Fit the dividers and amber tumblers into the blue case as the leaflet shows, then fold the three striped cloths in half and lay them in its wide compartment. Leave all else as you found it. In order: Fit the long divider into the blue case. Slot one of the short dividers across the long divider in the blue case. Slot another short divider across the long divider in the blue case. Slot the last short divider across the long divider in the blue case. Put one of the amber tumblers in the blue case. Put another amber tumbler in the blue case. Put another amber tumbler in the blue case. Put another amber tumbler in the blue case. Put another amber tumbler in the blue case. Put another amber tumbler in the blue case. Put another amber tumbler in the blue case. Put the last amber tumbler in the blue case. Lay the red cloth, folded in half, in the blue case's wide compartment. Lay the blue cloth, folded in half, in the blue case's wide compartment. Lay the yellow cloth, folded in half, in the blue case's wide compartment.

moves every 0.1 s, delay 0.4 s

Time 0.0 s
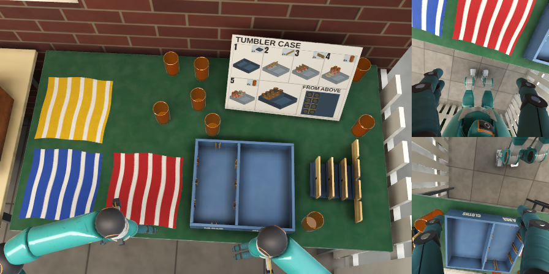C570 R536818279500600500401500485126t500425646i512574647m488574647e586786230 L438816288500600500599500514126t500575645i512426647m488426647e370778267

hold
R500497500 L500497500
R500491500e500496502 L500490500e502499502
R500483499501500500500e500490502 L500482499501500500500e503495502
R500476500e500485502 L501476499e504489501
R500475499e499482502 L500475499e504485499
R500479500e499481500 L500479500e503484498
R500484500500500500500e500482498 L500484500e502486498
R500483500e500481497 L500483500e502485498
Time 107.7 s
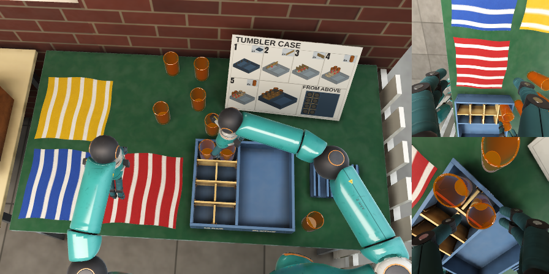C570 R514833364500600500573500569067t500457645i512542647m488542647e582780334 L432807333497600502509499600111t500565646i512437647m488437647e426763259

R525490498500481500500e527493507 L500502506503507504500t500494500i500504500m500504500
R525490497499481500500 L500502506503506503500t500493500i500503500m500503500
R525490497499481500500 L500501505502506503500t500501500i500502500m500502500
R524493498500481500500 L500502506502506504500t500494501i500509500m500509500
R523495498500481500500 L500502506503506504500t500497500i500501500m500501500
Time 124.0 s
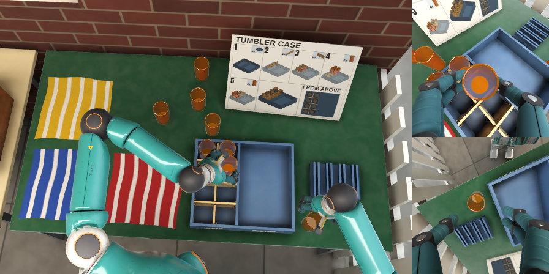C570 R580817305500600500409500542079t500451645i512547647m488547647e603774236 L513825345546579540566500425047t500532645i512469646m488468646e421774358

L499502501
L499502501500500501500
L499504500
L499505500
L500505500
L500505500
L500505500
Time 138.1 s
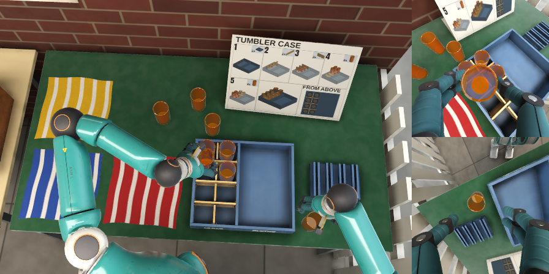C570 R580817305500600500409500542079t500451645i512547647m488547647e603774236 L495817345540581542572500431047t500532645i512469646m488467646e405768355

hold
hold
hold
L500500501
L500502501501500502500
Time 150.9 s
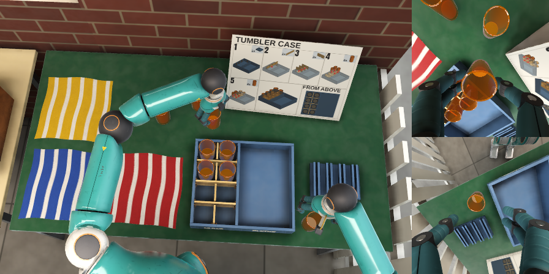C570 R580817305500600500409500542079t500451645i512547647m488547647e603774236 L501817386500600500575500567046t500531645i512469646m488468646e433772356

L508495453
L508496453
L509497453
L509498453
L509499452
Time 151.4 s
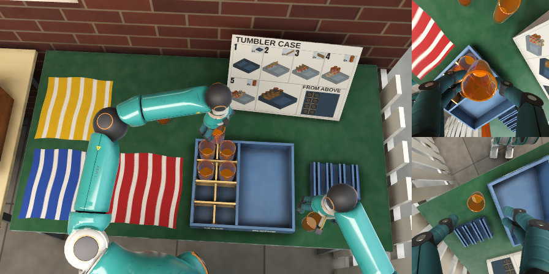C570 R580817305500600500409500542079t500451645i512547647m488547647e603774236 L505811363500600501575500566046t500531645i512469646m488468646e431766355

L509500453
L509503454
L507508459
L504520474499500500500
L502529490
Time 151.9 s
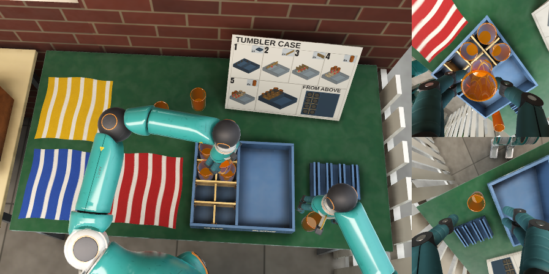C570 R580817305500600500409500542079t500451645i512547647m488547647e603774236 L509811339500600501575500566046t500531645i512469646m488468646e437765354

L500527499
L500519501
L500510501
hold
hold
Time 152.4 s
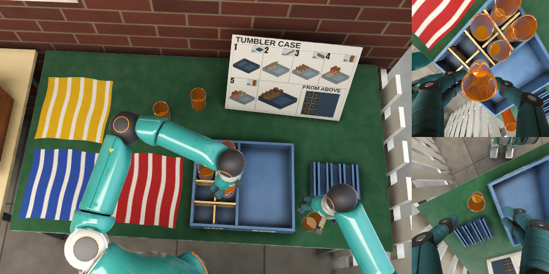C570 R580817305500600500409500542079t500451645i512547647m488547647e603774236 L511822328499600500575500567046t500531645i512469646m488468646e442769354

hold
L500500500
L500501499
L501502499
L501502499
L500503499
L500505499
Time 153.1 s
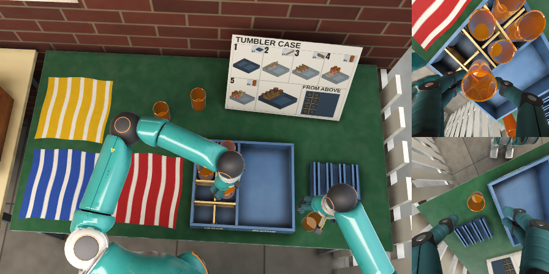C570 R580817305500600500409500542079t500451645i512547647m488547647e603774236 L511825328500600500575500567046t500531645i512469646m488468646e442771354

L500505500
L500505500
L500505500
L500505500
L500505500
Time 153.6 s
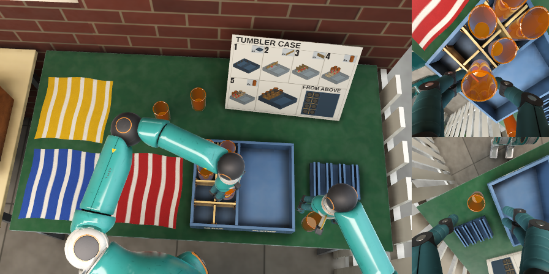C570 R580817305500600500409500542079t500451645i512547647m488547647e603774236 L512827327500600500575500567046t500531645i512469646m488468646e442772354

L500506500
L500505500
L500505500
L500505500
L500505500e499499500
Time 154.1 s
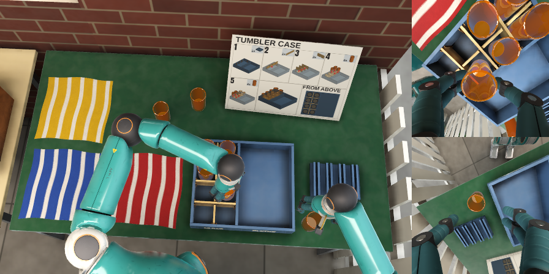C570 R580817305500600500409500542079t500451645i512547647m488547647e603774236 L512830327499600500575500567046t500531645i512469646m488468646e442774354

L500505500
L500505500
L500506500
L500505500
L500505500
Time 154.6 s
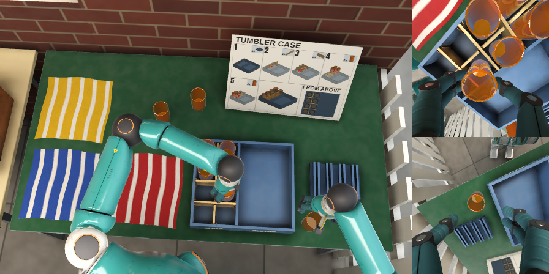C570 R580817305500600500409500542079t500451645i512547647m488547647e603773235 L512834327499600500575500567046t500531645i512469646m488468646e442775354

L500505500
L500505500
L500505500
L500505500
L500505500
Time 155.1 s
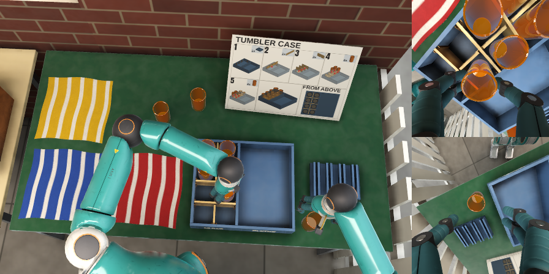C570 R580817305500600500409500542079t500451645i512547647m488547647e603774236 L512837328500600500575500567046t500531645i512469646m488468646e442777354

L500505499
L500506499
L500506500
L500505500
L500505500
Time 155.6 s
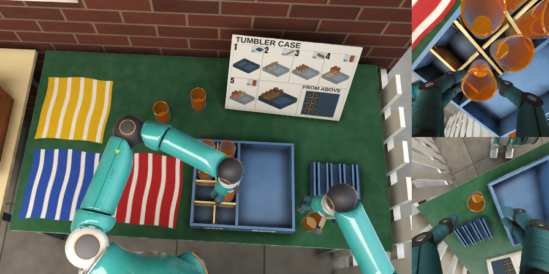C570 R580817305500600500409500542079t500451645i512547647m488547647e603774236 L512840327500600500575500567046t500531645i512469646m488468646e442778354

L500504500
L500499500
hold
hold
hold
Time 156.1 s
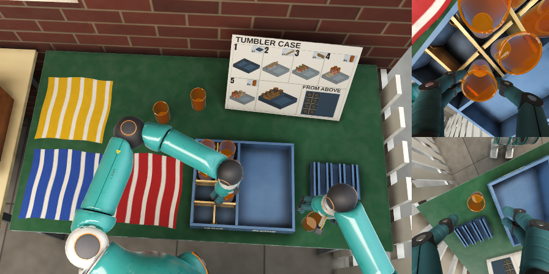C570 R580817305500600500409500542079t500451645i512547647m488547647e603774235 L512842327500600500575500567046t500531645i512469646m488468646e443780354

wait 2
L499500500t500486497i500511498m500512498
Lt500494499i500504499m500505499
Lt500501500i500499500m500499500
Lt500502500i500498500m500498500
Lt500503500i500497500m500497500
Lt500503500i500496500m500496500
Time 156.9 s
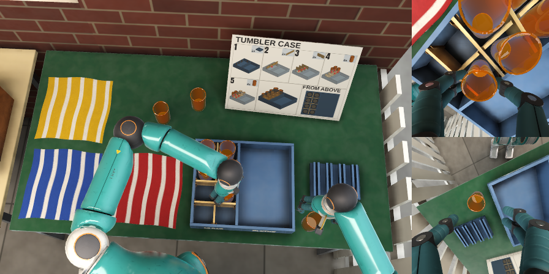C570 R580817305500600500409500542079t500451645i512547647m488547647e603774236 L512842327500600500575500567046t500532645i512469646m488468646e442780355

Lt500507500i500493500m500493500
Lm500495500
hold
hold
Lm500499500
hold
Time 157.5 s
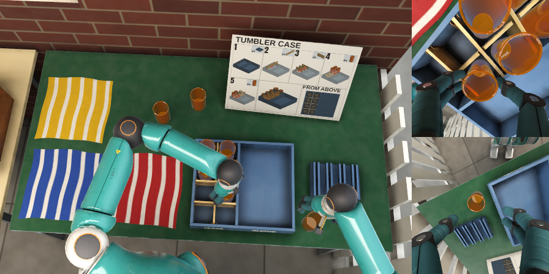C570 R580817305500600500409500542079t500451645i512547647m488547647e603774236 L512842327500600500575500567058t500538645i512463646m488462646e442780355

hold
L500489500
L500476502
L499466507
L496464514t500504500i500496500m500496500
L491474527t500508500i500492500m500492500
L486487540i500492500
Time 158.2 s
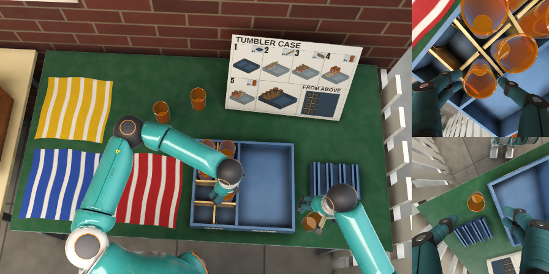C570 R580817305500600500409500542079t500451645i512547647m488547647e603774236 L512837328500600500575500567064t500541645i512460646m488460646e442777354

L484495546
L485497547500500499500
L487498547
L488500547
L488501547
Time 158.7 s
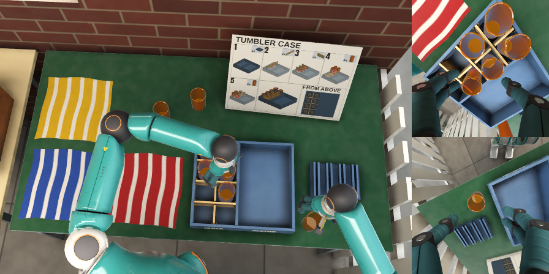C570 R580817305500600500409500542079t500451645i512547647m488547647e603774235 L506825344500600500575500567078t500548645i512453646m488453646e433772356

L488501547
L488501547
L488501547501500501500
L488501547
L488501547
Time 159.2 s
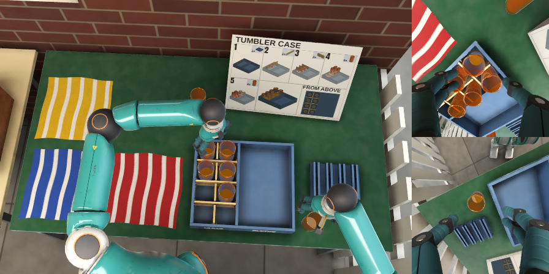C570 R580817305500600500409500542079t500451645i512547647m488547647e603774235 L499825370501600499575500567079t500549645i512452646m488453646e425773357

L488502547
L488503546
L490506541
L492508536
L494507527
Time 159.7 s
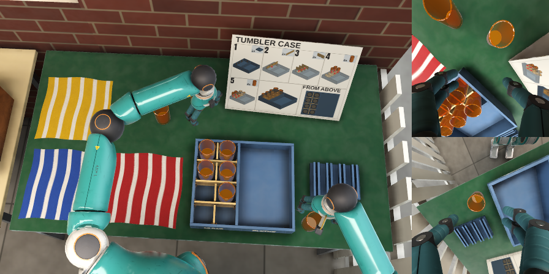C570 R580817305500600500409500542079t500451645i512547647m488547647e603774236 L492825396500600499575500567079t500549645i512452646m488453646e429774357

L496504518
L499501510
hold
hold
L500501500
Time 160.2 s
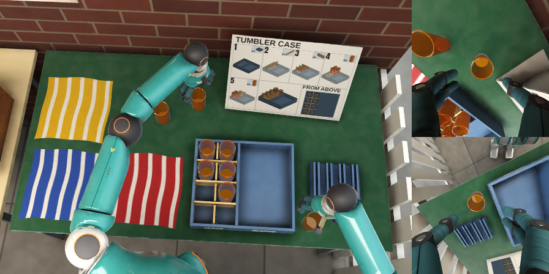C570 R580817305500600500409500542079t500451645i512547647m488547647e603774236 L488829413501600499575500567079t500549645i512452646m488453646e441776355

hold
hold
L500504499
L500509499
L500515499501501501500
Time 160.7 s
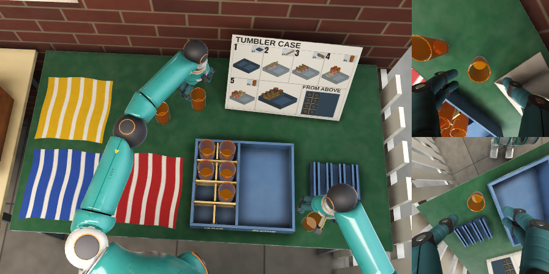C570 R580817305500600500409500542079t500451645i512547647m488547647e603774236 L488829414501600499575500567079t500549645i512452646m488453646e443777354

L500518499
L499520499
L499519499
L500517500
L500515500
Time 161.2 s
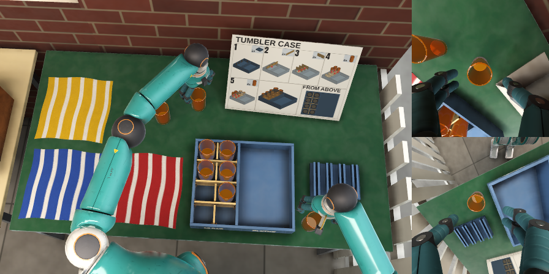C570 R580817305500600500409500542079t500451645i512547647m488547647e603774236 L488835413500600500575500566079t500549645i512452646m488453646e441779355

L500511500
L500508500
L500504500
hold
hold
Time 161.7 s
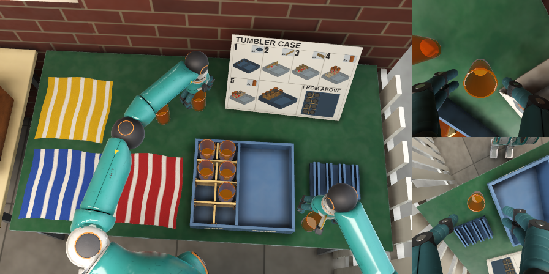C570 R580817305500600500409500542079t500451645i512547647m488547647e603774236 L488843413500600500575500566079t500549645i512452646m488453646e440784355

Lt500494500i500505500m500505500
Lt500486500i500512500m500513500
Lt500487500i500512500
Lt500488500i500512500m500512500
Lt500494500m500506500
Li500503500
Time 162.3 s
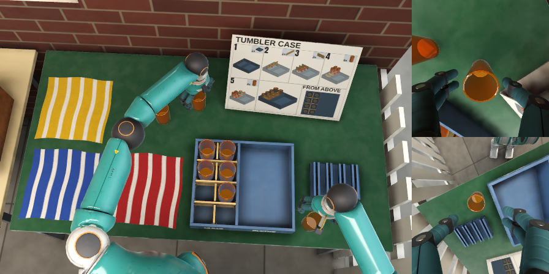C570 R580817305500600500409500542079t500451645i512547647m488547647e603774236 L488844413500600500575500566070t500544645i512456646m488457646e440784355

Lt500492498i500505499m500506499
Lt500486496i500509498m500510498
Lt500485496i500510498m500511498
Lt500484496i500513497m500514497
hold
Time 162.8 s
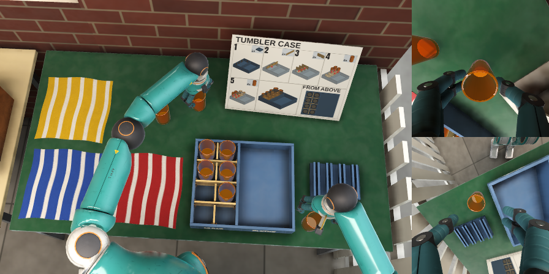C570 R580817305500600500409500542079t500451645i512547647m488547647e603774236 L488844413500600501575500566049t500533645i512467646m488467646e440784355

hold
L500488500i500513498
L500475499
L502463494
L503458487
L503457478
L504461470
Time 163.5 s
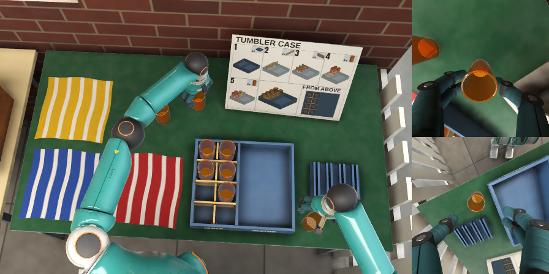C570 R580817305500600500409500542079t500451645i512547647m488547647e603774236 L488839413500600501575500566046t500531645i512468646m488469646e440782355

L505466465499499500500
L505470462
L505480457
L505490452
L504496450e485495500
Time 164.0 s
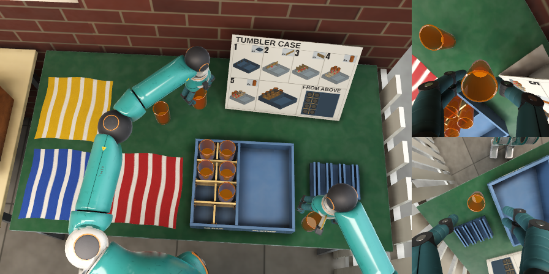C570 R580817305500600500409500542079t500451645i512547647m488547647e603774235 L489820402500600501575500566046t500532645i512468646m488469646e430771356

L504497450e488494499
L504497450e492494499
L505497450
L504498450
L503497450498500499500
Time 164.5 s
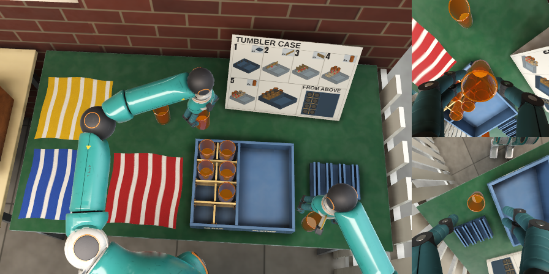C570 R580817305500600500409500542079t500451645i512547647m488547647e603773235 L492812377499600501575500567046t500532645i512468646m488469646e421766356

L502499450
L502500450
L502503451
L501508455
L501519471
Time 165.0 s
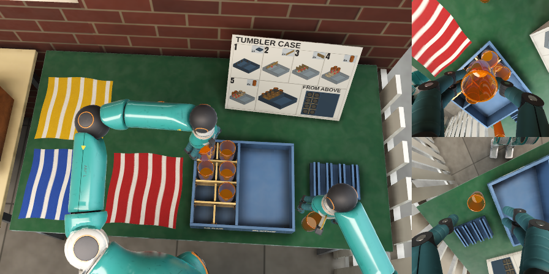C570 R580817305500600500409500542079t500451645i512547647m488547647e603774236 L493810350500600501575499567046t500532645i512468646m488469646e420764356

L500529489
L500528498e501512502
L500520501
L500510501
hold
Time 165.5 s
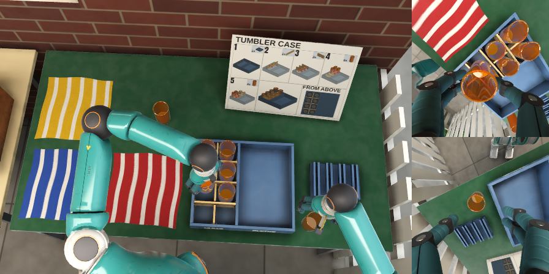C570 R580817305500600500409500542079t500451645i512547647m488547647e603774236 L494817329500600501575500567046t500532645i512468646m488469646e425767356

hold
hold
hold
hold
L500500500
